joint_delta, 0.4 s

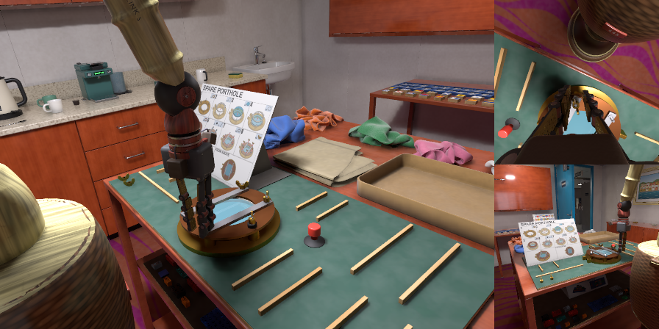R joints 4 -5 46 119 1 19 147, 371 -23 97, 0 0 -100, -47 88 0, 25. Torso joints 257. Base. Camera 109 -586 487, 53 75 -40, 79 -61 -8

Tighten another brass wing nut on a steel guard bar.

R507491502509498499496475 T499 B500500500
